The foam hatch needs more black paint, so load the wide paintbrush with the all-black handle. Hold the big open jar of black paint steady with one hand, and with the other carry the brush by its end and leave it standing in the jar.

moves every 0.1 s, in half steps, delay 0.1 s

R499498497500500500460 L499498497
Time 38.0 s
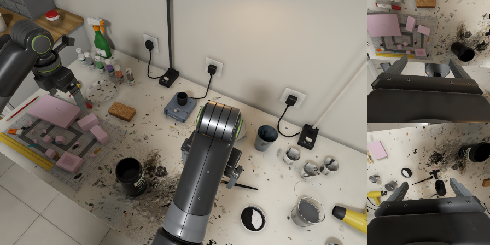C554 R518642314500600500412500548110e492614250 L415642370500600500588500452110e374614315

R504494497501494498460 L504494497502502496500
R511490497501484494460 L512484495504504493500
R517484498501476489500 L520474493507508488500
R523480499501470489500 L528466490509512484500
R526478498501466489460 L531462489509514482500
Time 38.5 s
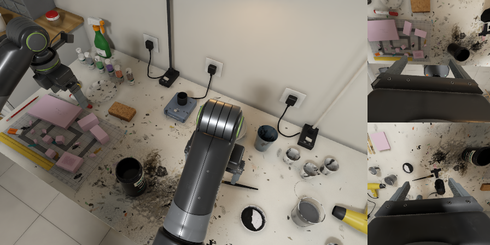C554 R521639314505600501407504536094e493613250 L418638370507600504585496448110e374614314

R526478498500464487460 L533460488510516481500
R525476500499464486463 L533460486512516482500
R523476499499466486500 L531458485512514482500
R524476497497466485500 L527458483510514481500
R525476495496466486500 L527458480509516482500
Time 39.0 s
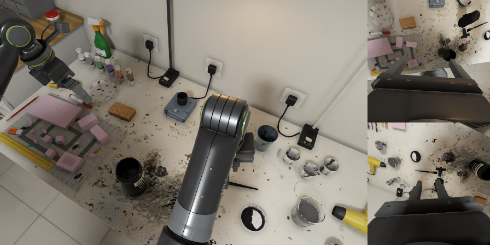C554 R528633314517599504401516503036e495611250 L427627367525596512575488435110e374615313

R524474497496468486500 L525456479511516483500
R524474497494468486500 L526456478511516483500
R522474496492466485500 L523456474511516483500
R522474496492466485500 L521456473511516483500
R523472494492468485500 L520456472511516483500
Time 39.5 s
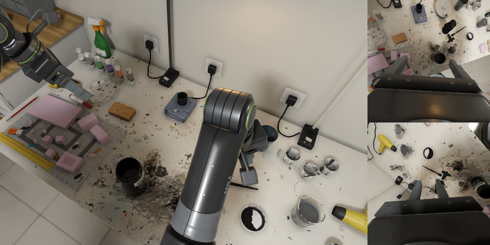C554 R535627314528596505409529470036e497610250 L435615361543589517562485423110e375616312

R523472494490468485500 L518456471511516483500
R522472496490468485500 L517456468511516483500
R522470493490468485500 L515456467513516484500
R520470493488468484500 L513456464513516484500
R522470493486470483500 L512456461513518484500
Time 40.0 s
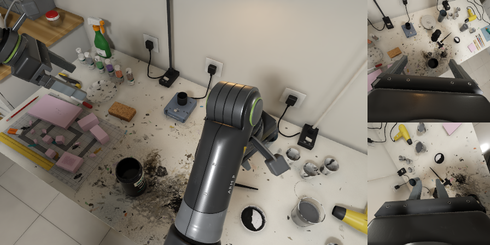C554 R542619313539592507428536441036e499608250 L440603353558579519547486413110e375617312

R522470493486470483500 L509456462513518484500
R520470493485470485500 L509458462513516484500
R520470493485470485500 L507460458512516486500
R520468493483470484500 L506460455512518486500
R519466490483472484500 L504460454512518486500
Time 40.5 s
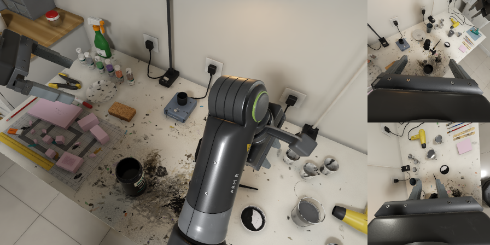C554 R549612312550586507454534418036e500606250 L443592342572568517531492405110e375618310

R519466490483472484500 L501462455514516487500
R516470491483476486500 L498468461511514488500
R511476492485480490500 L498476470507512490500
R506484494490488493500 L497486480506506494500
L498494492
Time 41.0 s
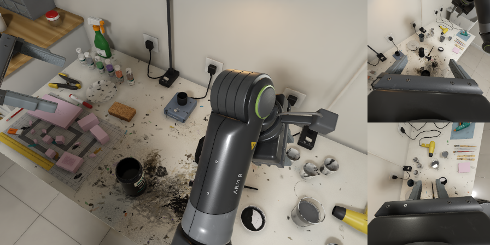C554 R553604310559581507478525406036e502604250 L443583332580558514517500402110e375619310

R498498499
R498498499500500500500
L496498498
hold
hold
R494496494 L496496495
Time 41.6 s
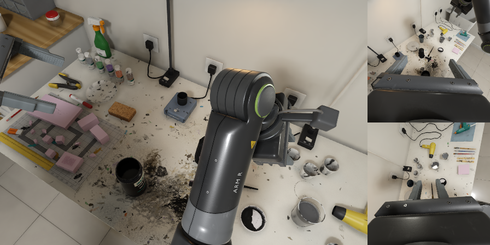C554 R554604310559580507479524405036e502604250 L443583332581557514517500402110e375619310

hold
hold
L496498498
hold
hold
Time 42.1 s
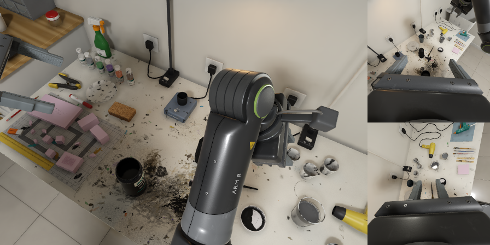C554 R553604309559580507479524405036e502604250 L443583331581557514517500402110e375619310

R497502496 L496502498
R497506496e498506504 L496508498e499508502
R496514498e500512504 L499514497e499516502
R498518499e500518504 L499518497e501520503
R498524499e500524504 L498524499e499526502
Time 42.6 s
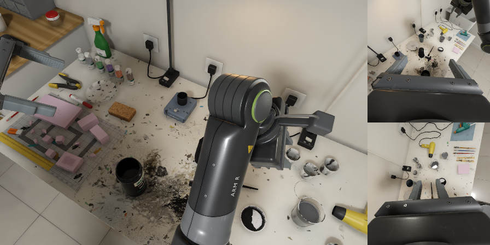C554 R553606309559580507479524405036e502606250 L443585331581557514517500402110e375621310

R499532497e500530504 L496532498e499534502
R497538496e498536504 L497538496e499540502
R497542496e498540504 L497544496e498544499
R496546498e497542501 L498548499e498548495
R498550499e496544500 L498550499e498548492
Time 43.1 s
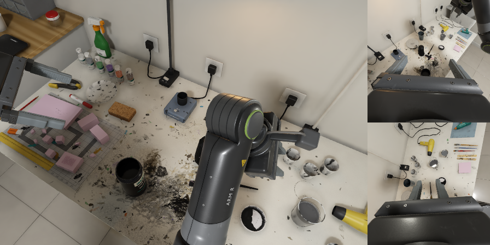C554 R553617309559580507479524405036e502616250 L443596331581557514517500402110e375631310

R498544499e497540501 L498544499e497544496
R496536498e498536504 L497538496e499538502
R496534498e500536504 L497536496e501538503
R498540499e498538504 L498540499e499542502
R499542497e499540502 L498542499e497542501
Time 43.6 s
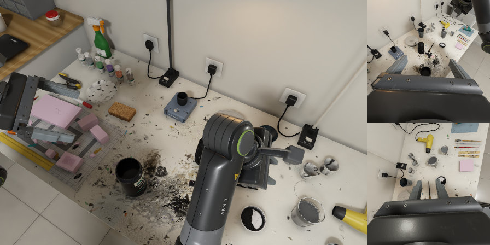C554 R553629309559580507479524405036e501628250 L443609331581557514517500402110e375643309

R499538497e501538503 L496538498e499540502
R496536498e500538504 L496538498e499540502
R496540498e498540504 L498542499e500542500
R496544498e499542502 L498544499e498544499
R498540499e499538502 L499540497e499540502
